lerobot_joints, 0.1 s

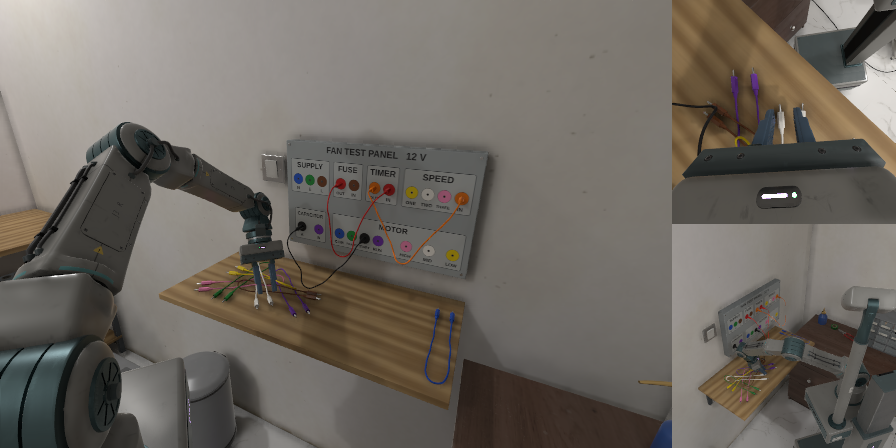R joints -81 57 -38 79 14 77 136, 374 408 47, -3 -50 -86, -100 5 0, 26. Torso joints 555. Base. Camera 212 -313 487, 42 84 -34, 90 -44 2
{"j1.pos": -80.9, "j2.pos": 57.1, "j3.pos": -38.5, "j4.pos": 79.3, "j5.pos": 14.2, "j6.pos": 77.4, "j7.pos": 136.5, "grip.pos": 24, "t1.pos": 554.6, "forward.pos": 0.0, "left.pos": 0.0, "turn_left.pos": 0.0}

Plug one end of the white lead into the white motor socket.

{"j1.pos": -80.1, "j2.pos": 57.8, "j3.pos": -38.2, "j4.pos": 77.7, "j5.pos": 14.3, "j6.pos": 77.8, "j7.pos": 136.2, "grip.pos": 24, "t1.pos": 554.6, "forward.pos": -0.1, "left.pos": 0.0, "turn_left.pos": 0.0}
